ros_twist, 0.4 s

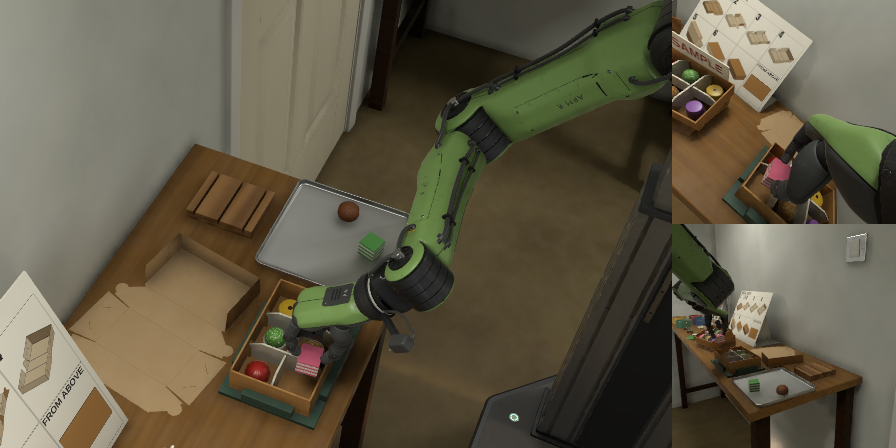R 400 -495 925, 4 -8 -100, 19 -98 9, 15, tips 15 26 124, 15 68 125, 6 44 68, -10 41 60. Base. Camera 1146 -252 2074, -64 -20 -75, -38 92 8

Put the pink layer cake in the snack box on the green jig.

twist: {linear: {x: -0.005, y: -0.031, z: -0.040}, angular: {x: 0.07, y: -0.02, z: -0.33}}
gripper: {position: 0.001}
thumb: {thumb_x: 0.000, thumb_y: 0.000, thumb_z: 0.000}
index: {index_x: 0.000, index_y: 0.000, index_z: 0.000}
middle: {middle_x: 0.000, middle_y: 0.000, middle_z: 0.000}
ring: {ring_x: 0.000, ring_y: 0.000, ring_z: 0.000}
cmd_vel: {linear: {x: 0.000, y: 0.000}, angular: {z: 0.000}}
